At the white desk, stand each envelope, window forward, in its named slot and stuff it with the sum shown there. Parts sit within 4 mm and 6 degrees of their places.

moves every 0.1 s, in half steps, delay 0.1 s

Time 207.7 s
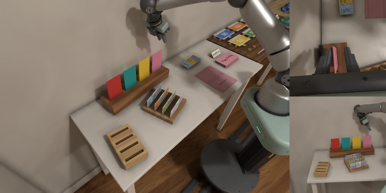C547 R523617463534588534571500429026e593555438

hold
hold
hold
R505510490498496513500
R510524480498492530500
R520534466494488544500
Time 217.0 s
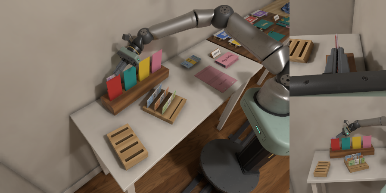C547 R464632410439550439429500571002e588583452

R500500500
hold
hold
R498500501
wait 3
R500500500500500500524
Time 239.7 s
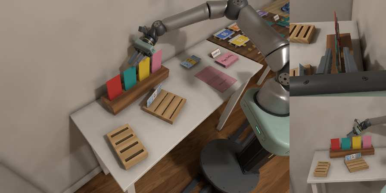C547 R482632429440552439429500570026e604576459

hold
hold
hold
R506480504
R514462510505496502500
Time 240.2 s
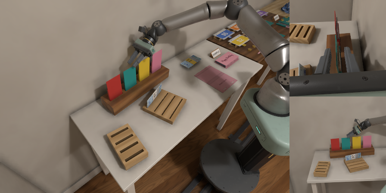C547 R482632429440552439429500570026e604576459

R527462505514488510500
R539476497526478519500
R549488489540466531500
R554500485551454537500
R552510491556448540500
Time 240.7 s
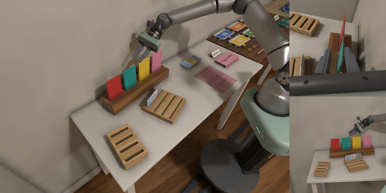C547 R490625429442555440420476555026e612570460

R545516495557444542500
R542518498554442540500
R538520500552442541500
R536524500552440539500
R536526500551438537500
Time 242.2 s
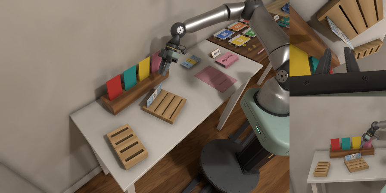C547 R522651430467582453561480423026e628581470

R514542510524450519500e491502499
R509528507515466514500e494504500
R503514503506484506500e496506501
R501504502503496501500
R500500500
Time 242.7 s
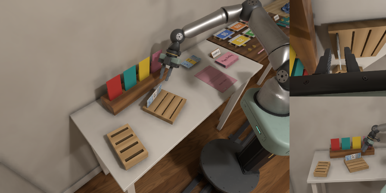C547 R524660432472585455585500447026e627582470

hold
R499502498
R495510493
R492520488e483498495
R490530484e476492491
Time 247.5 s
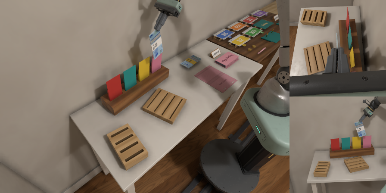C547 R512591438453574453429500571002e624534434

R496500501
R474498511
R450496521498498501500e460542537
R435500527e447554542
R433506527
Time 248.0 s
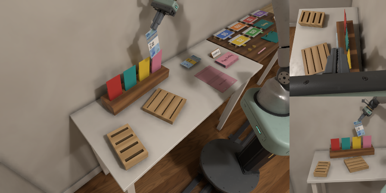C547 R505590441453574452429500570002e616541440

R442514516
R454524507502502499500e462540518
R472532499
R487540487502500499500
R502546480
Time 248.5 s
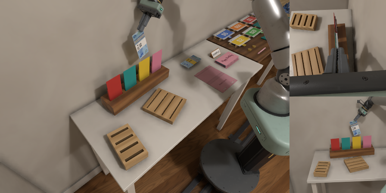C547 R493597443453574452429500570002e606550444

R511550482
R510546492499500503500
R507540502495500504500
R510532509490500508500
R515522512486500513500
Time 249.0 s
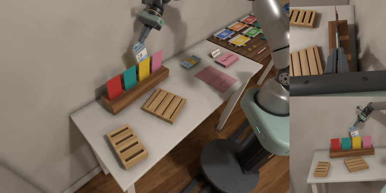C547 R494609441452572451429500570002e610553448

R519516519483500519500
R520516523481500519500
R518528521484500516500
R514542516487500511500
R510558511492500507500
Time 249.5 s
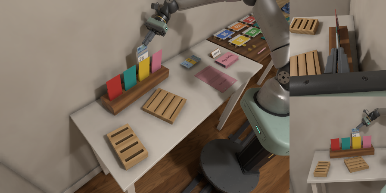C547 R499616446442556441429500570002e619564460

R507566508495500504500
R504564505
R501556502
R499532498
hold
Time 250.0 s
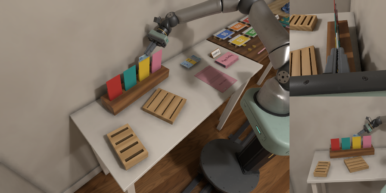C547 R500632448440552439429501570002e620573465

R500500500
hold
R500500500500500500524
hold
hold
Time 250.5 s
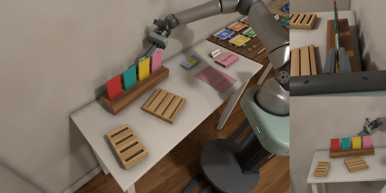C547 R500632447440553439429500570026e619573465

hold
hold
hold
R507484502502500499500
R520470502505500496511
R539462491509500490500
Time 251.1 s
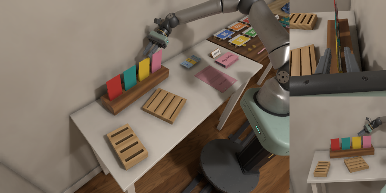C547 R501630448441554440429500570028e620572465

R555462477514500485511
R569458468519500481500
R574456468521500480508
R568458470519500481500
R559464473518498483504
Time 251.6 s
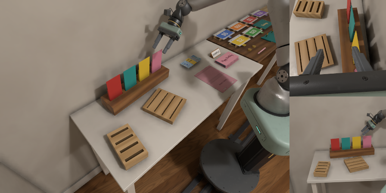C547 R518618441450571450429500571056e630549453

R542474481513498487500
R528484488507500491500
R513492495
hold
R500500500
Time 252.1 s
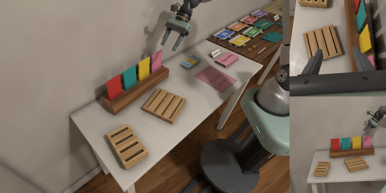C547 R527613437456579456429500571060e635536441

hold
hold
hold
hold
hold
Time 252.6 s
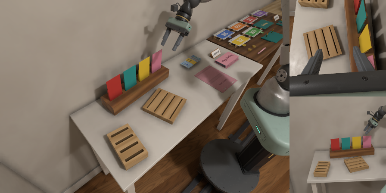C547 R527613437456579456429500571060e635536441

hold
hold
hold
hold
hold
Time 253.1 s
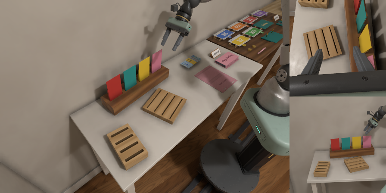C547 R527613437456579456429500571060e635536441

done
